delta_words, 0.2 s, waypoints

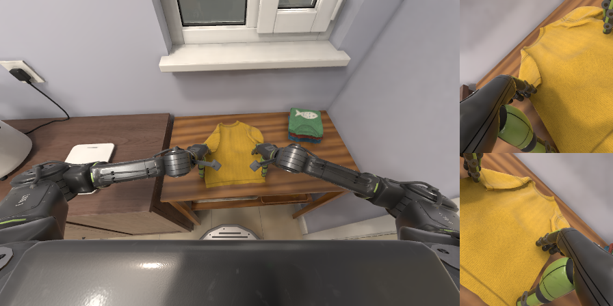R 120 571 314, -6 100 -1, -27 -1 96, 90, tips 14 -4 125, 21 102 126, 3 101 126, -13 101 122, -28 101 104. L -100 570 312, 7 100 2, -14 2 -99, 94, tips 12 8 124, 21 -101 126, 4 -101 125, -12 -101 122, -28 -99 105. Base. Head 0 57. Camera 598, 0 84 54, 100 0 0

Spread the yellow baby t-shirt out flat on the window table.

R up 11 away 3 ccw 2 close 7t501506501i500496501m501498500r501495500l500496502 L up 11 away 2 cw 3 tipleft 1 close 10t503491502i500503501m500503501r500506500l500503502 B500500500
